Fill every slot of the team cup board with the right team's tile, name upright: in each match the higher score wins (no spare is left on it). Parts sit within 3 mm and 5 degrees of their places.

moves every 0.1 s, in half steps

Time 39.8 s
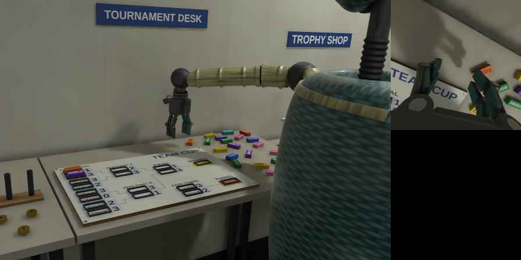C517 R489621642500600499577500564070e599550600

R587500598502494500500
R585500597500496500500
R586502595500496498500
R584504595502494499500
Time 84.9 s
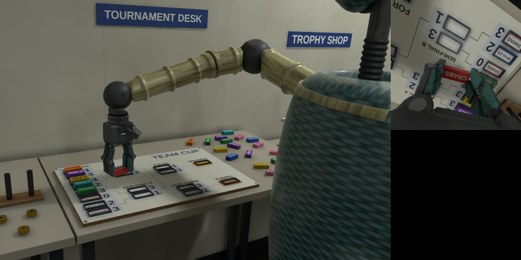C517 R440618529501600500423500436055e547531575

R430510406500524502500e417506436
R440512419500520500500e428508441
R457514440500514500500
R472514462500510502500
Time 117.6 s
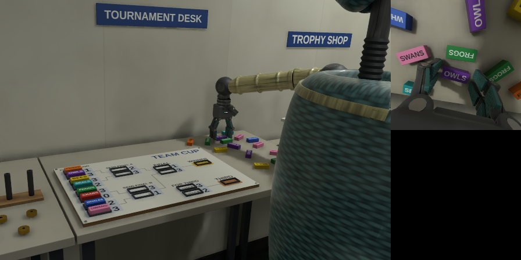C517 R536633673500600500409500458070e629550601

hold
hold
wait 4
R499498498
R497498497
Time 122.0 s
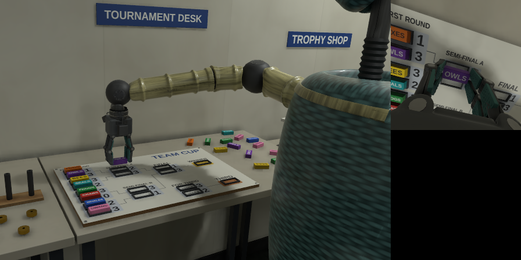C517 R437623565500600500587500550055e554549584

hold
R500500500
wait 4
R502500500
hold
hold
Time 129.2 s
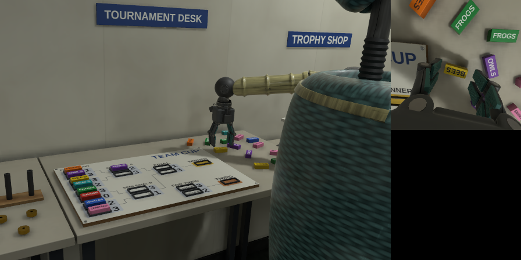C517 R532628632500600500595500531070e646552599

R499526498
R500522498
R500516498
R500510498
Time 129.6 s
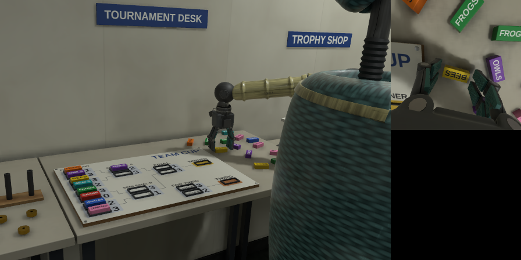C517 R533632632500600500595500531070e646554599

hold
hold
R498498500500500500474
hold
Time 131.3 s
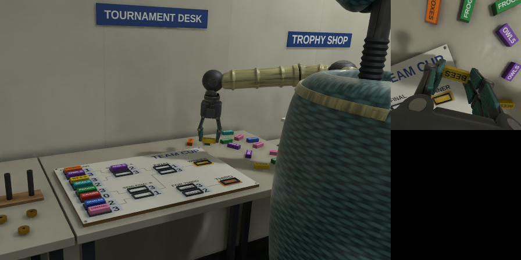C517 R516618618500600500598500480055e636547600

R415498427500578500500e422492505
R415498427500580502500e421494503
R415500427500580502500
R415500427500580502500
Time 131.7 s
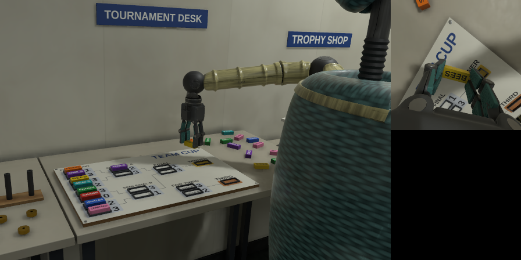C517 R498618603501600500569500428055e619544601

R414500425500580502500
R415498425500580502500
R415498427500580502500
R415498429500580502500e409494484
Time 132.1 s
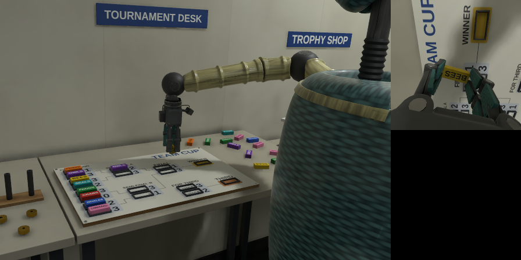C517 R479618587500600500516500401055e599540598

R415500427500580500500e410494480
R417502428500580502500
R415498427500580502500
R415500427500580502500
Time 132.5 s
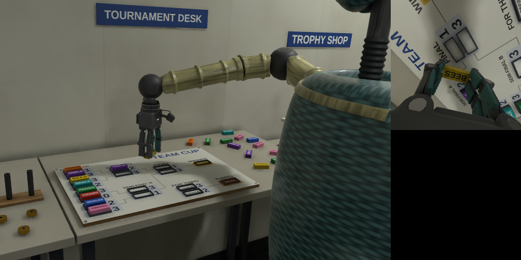C517 R461618572500600500457500410055e579538593

R417506428500578500500
R424510434500572500500
R434512442500564502500
R452512459500548502500
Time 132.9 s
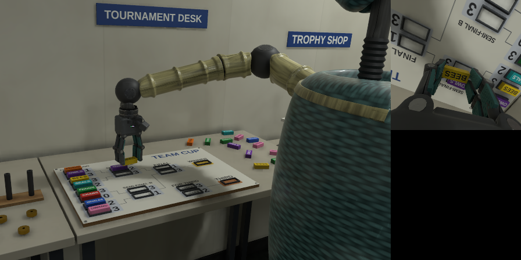C517 R445621558501600500418500442055e560536584

R469514474500530502500
R485514486500514502500
R495512495500506500500
hold
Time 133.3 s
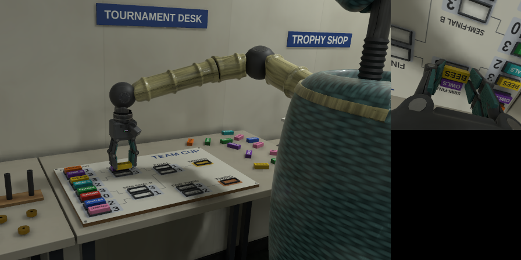C517 R442623556500600500413500451055e555537582

R500502500
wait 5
R502500500
hold
hold
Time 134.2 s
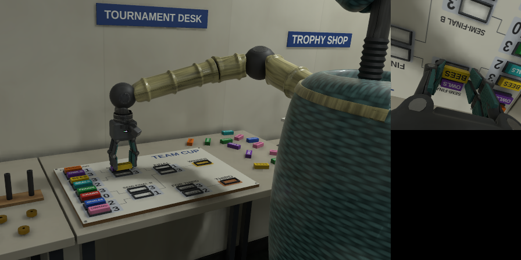C517 R442624556500600500413500451055e555537582

hold
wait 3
R500510500
R500520500
R498524500
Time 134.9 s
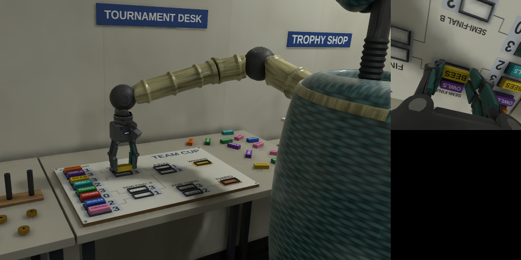C517 R442626556500600500413500451055e555538582

R498520500
R500514500
R500508500
R500504498
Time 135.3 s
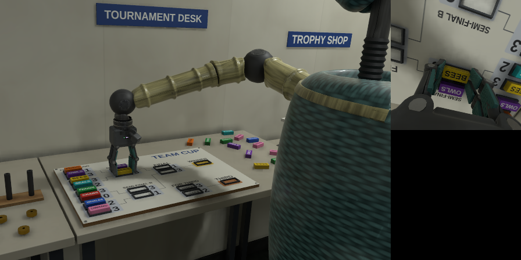C517 R442629556500600500413500451055e554540582

hold
hold
hold
R500502500500500500515
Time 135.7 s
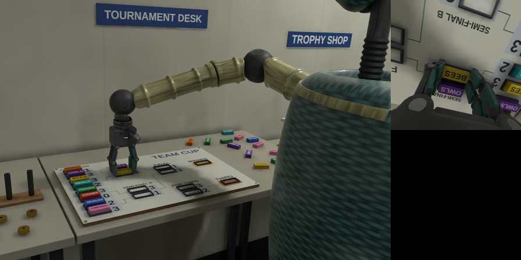C517 R442629556500600500413500451055e554540582

hold
hold
hold
hold
hold
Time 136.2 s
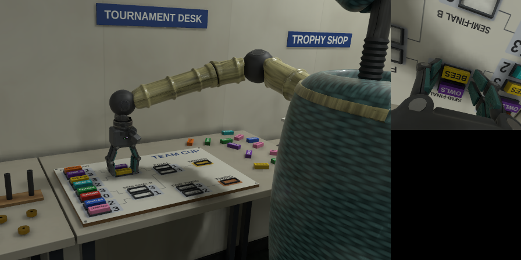C517 R442630556500600500413500451070e554540582

R500490500
R502478500
R502468500
R505464505500498500500e513492505
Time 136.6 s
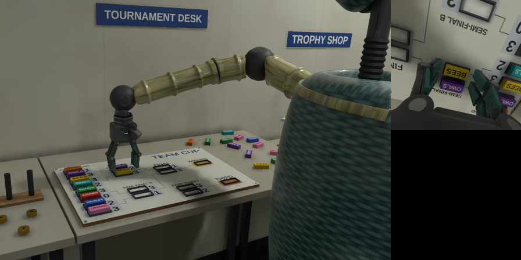C517 R442625556500600500413500451070e555538582

R515468522500492500500e526492513
R531480541500488500500
R548490563500484500500
R561498579500478500500
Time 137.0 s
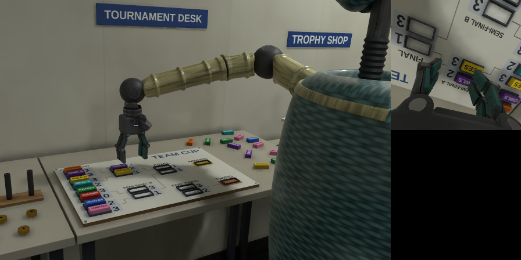C517 R450621567500600500419500442070e563536586

R570500592500476500500
R575500597500474500500
R575498597500474500500
R575500597500474500500e583514529
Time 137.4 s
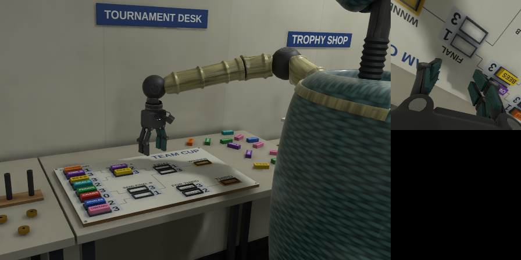C517 R466621588499600500432499427070e581537594

R575500597500474498500e578520526
R574500599500474498500e575514521
R573498596500474500500e574508516
R573498596502474500500e571510513
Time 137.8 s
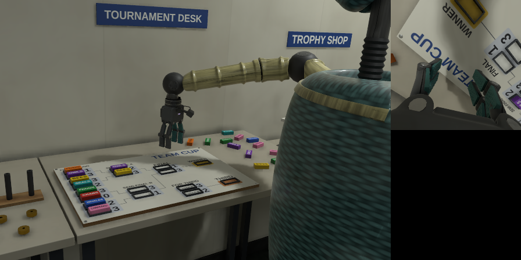C517 R483621609499600499448499415070e598541598

R575500597502474499500
R575500597500474498500
R575498597500472500500
R575498597502472500500
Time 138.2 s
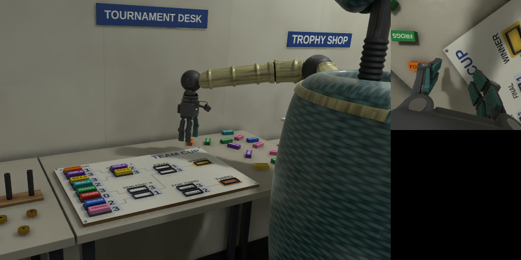C517 R500621630499600499466499406070e613543600

R575502597502474499500
R571506596500474498500
R567510589500476498500e536522503
R559512577502480500500
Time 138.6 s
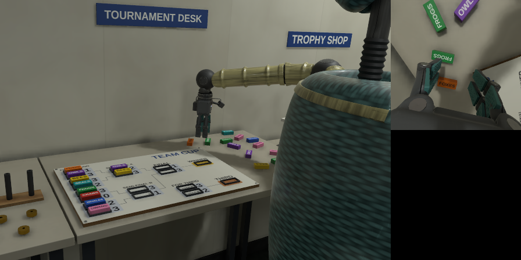C517 R515623650500600499484499401070e622547601

R544512556502484500500
R526512535502490499500
R511512515
R503510503
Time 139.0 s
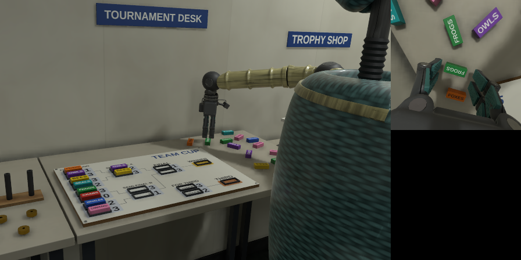C517 R520626657500600500491500400070e625549601

R500504500500500500500
R498502500
hold
hold
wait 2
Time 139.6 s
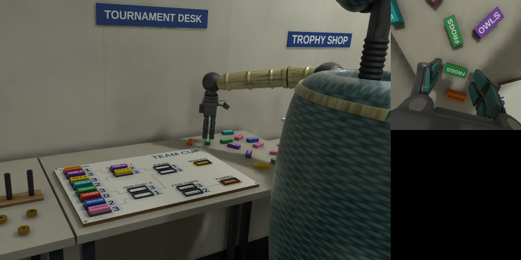C517 R520626657500600500491500400070e625549602

R499498498
hold
R499498498
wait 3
R498510500
R498522500500502500500
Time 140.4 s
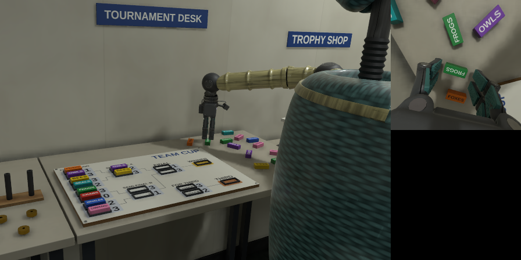C517 R520628657500600500491500400070e624550602

R500528500
R500524500
R500514498
R499508498
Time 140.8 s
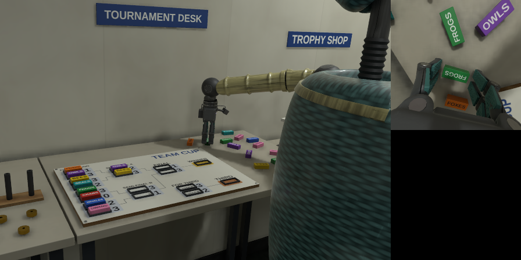C517 R520632657500600500490500401070e624552602

hold
hold
R500498500500500500474
hold
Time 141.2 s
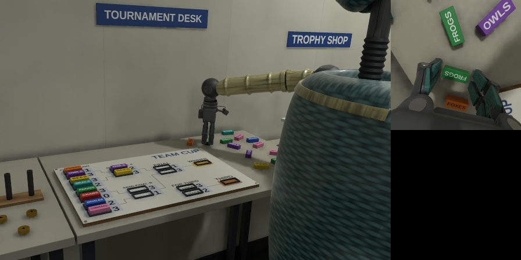C517 R520633657500600500490500401064e624552602

hold
hold
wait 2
R500488498
R499474498
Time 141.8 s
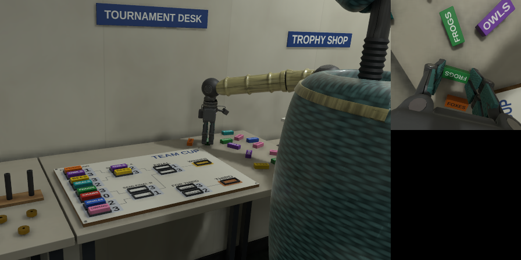C517 R520632657500600500490500401055e624552602

R498458493500502500500
R494450484500504500500
R484448465500508500500
R471454441500512500500
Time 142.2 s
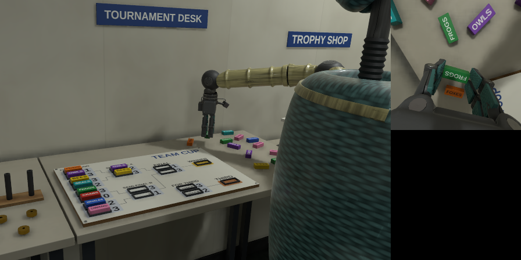C517 R518622654500600500486500401055e625547601

R461470416500516500500
R453486400500520500500e488490499
R449496390498522500500
R449500389498524500500
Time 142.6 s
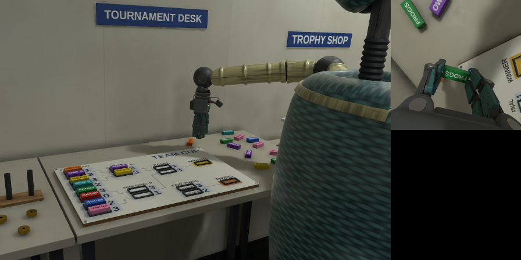C517 R509618633500600501473500404055e623543601

R447500388498524500500
R446498386498522500500
R448498386498522500500
R448500386500524502500
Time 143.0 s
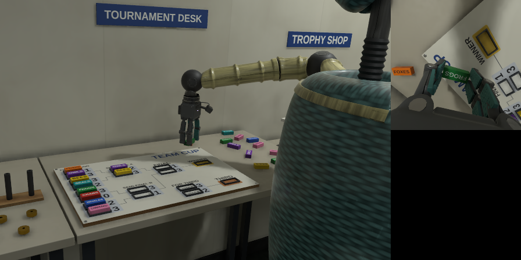C517 R497618609500600500456500410055e614539600

R449500389500524502500e448492495
R449500389498522500500
R448500386498522500500
R448500386498524500500
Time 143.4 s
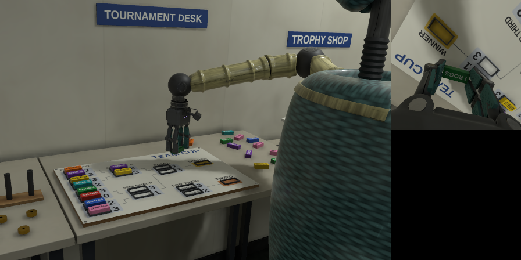C517 R486618585500600500441500419055e602536598

R447498388500524502500
R447498388500522502500e428490482
R447498388498522500500
R449500389498522500500
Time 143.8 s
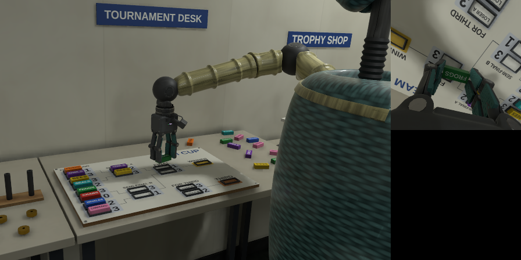C517 R474618560500600500428500431055e586533594

R449502389500524500500
R449506389500524502500
R453510398500520502500e422498466
R460512412498518500500e430504468
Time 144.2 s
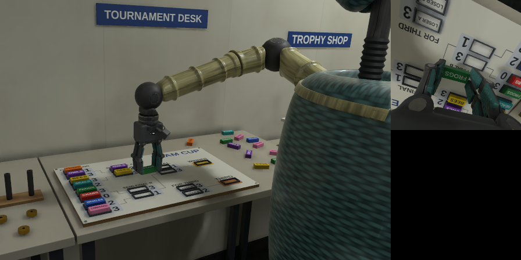C517 R463619537500600501417500444055e568530586

R471514435498514500500e450506477
R480512458500508502500
R490512481500504502500
R498510493
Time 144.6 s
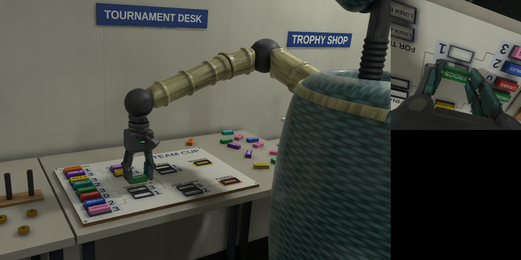C517 R459622527500600500413500451055e559531582

R500506500
R500502500
hold
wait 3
R502500500
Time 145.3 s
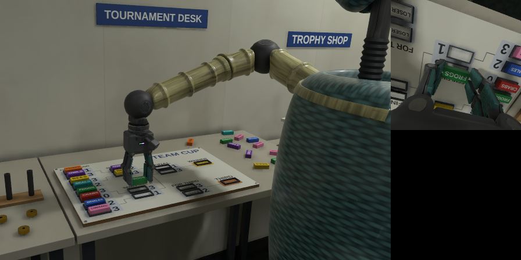C517 R459623527500600500413500451055e559531582

hold
R502500500
hold
hold
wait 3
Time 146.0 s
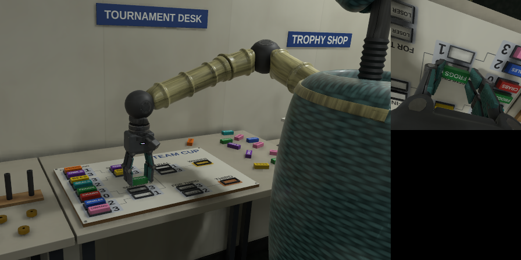C517 R459623527500600500413500451055e559531583

R498512500
R498522500
R498526500
R498522500
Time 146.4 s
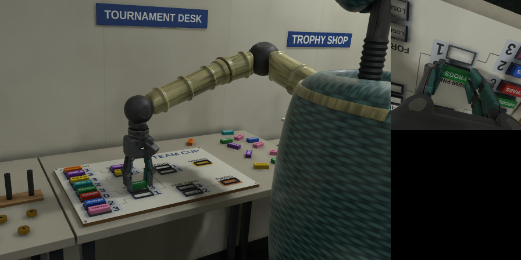C517 R459628527500600500413500451055e558533583

R500516500
R500508500
hold
hold
R500500500500500500515
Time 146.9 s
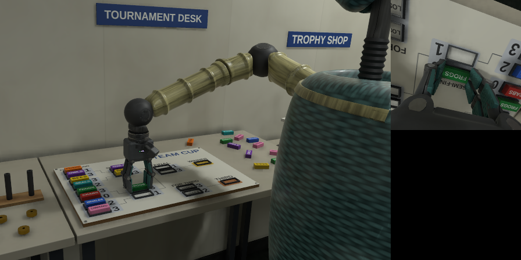C517 R459629527500600500413500451055e558534583

hold
hold
hold
hold
hold
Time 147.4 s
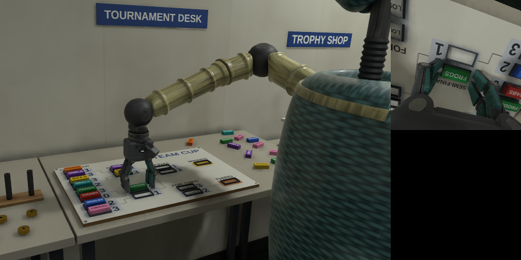C517 R459629527500600500413500451070e558534583

R500492498
R500480500
R501470502
R504466507500498500500
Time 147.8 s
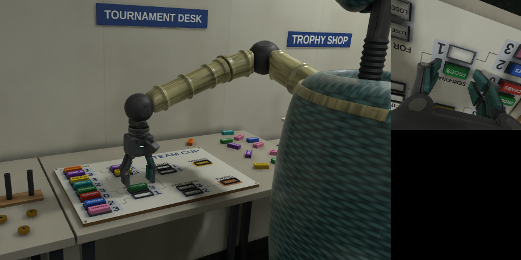C517 R459626527500600500413500451070e559532582

R517470525
R530480545500496500500
R546490571500494500500e568504533
R560496591500492500500e587510540
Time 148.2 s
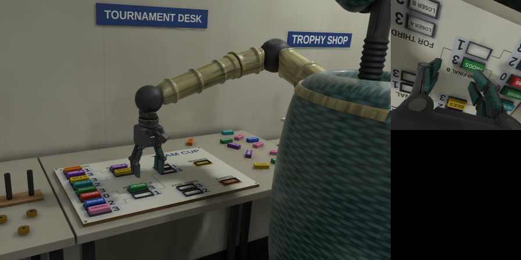C517 R467621539500600500415500447070e569530587

R567500603500490500500e597510541
R570498610500490500500e600506535
R571500610500490498500e601510531
R573500611500490498500e600514527
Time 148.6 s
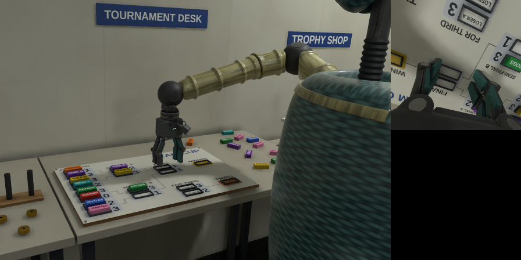C517 R482621563500600500420499441070e591533595

R573500611500490498500e598514522
R571500610502490500500e593514517
R571500610502490500500e590514512
R571500610500490498500e584516509
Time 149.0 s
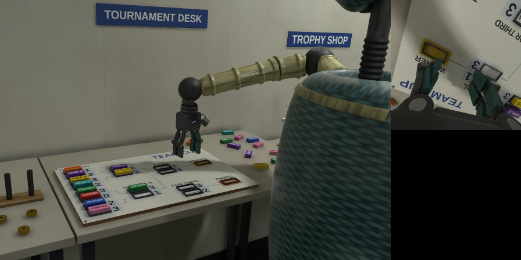C517 R496621584499600500424499435070e612536599

R571498610500490498500
R571500610502490500500
R571498610502490500500
R571500610500490498500
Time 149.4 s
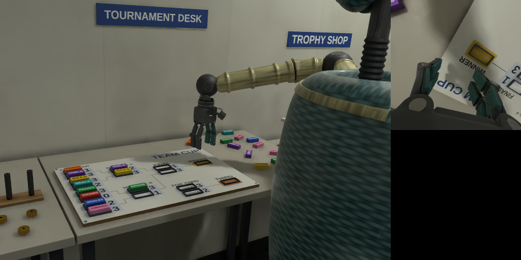C517 R514621611499600499430499429070e630539600

R570500610500490498500e556518497
R570500610502490499500e554522497
R571498610502490500500
R571498610502490500500
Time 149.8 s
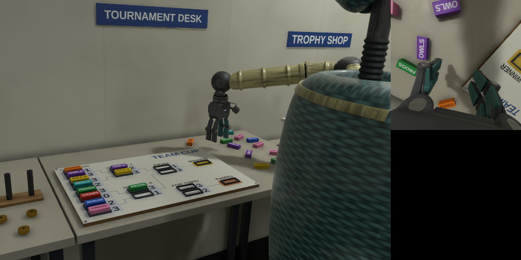C517 R530621636499600499436499424070e641543599

R571498610502490499500
R570498610502490499500
R570502610502490499500
R570506608502490499500
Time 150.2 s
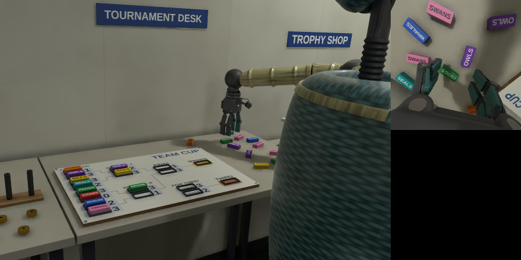C517 R546622660500600499442499419070e647545598

R564508600502490500500
R554510588502492500500
R540512563502494499500e495516503
R523514539e495516503
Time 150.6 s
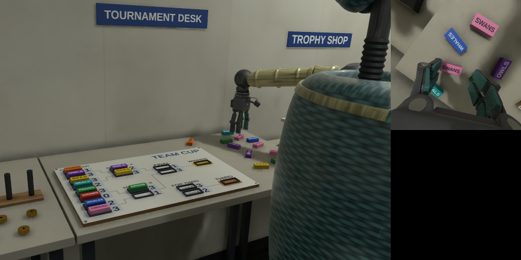C517 R557624677500600499446499416070e647548599

R510512519
R501508504
R498504500
hold
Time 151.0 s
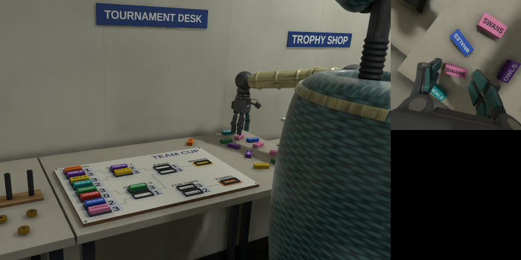C517 R558626678500600500446500416070e646550599

hold
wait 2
R497498497
R495498497
R497496497
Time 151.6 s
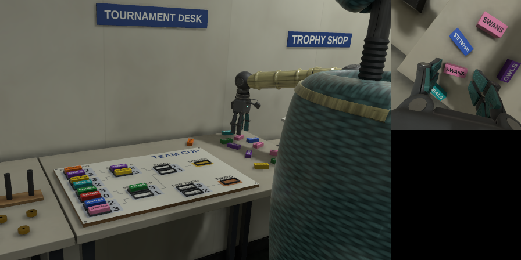C517 R558626678500600500446500416070e646550599

hold
hold
hold
R500512500
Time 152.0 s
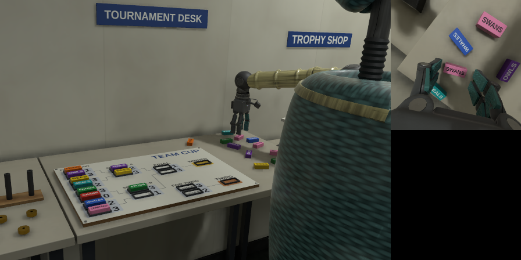C517 R558626678500600500446500416070e646550599

R500522502
R500524502
R500520500
R500514498
